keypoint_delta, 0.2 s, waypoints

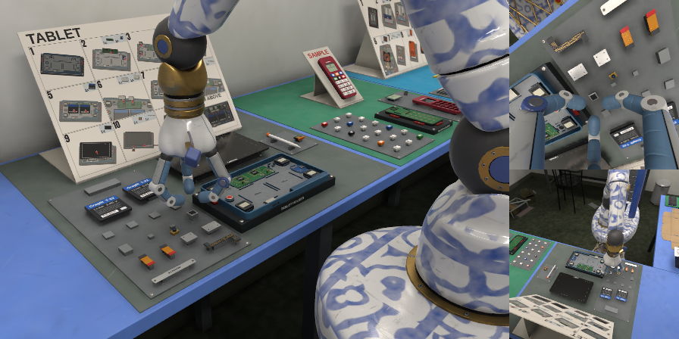R -106 382 655, -1 100 -1, -96 0 29, 26, tips 0 -22 132, 18 10 132, -18 11 132. Base. Camera 419, 0 45 89, 100 1 0

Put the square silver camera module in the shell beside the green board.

R501511500496500501505501497t500500500i500500500m500500500 B500500500
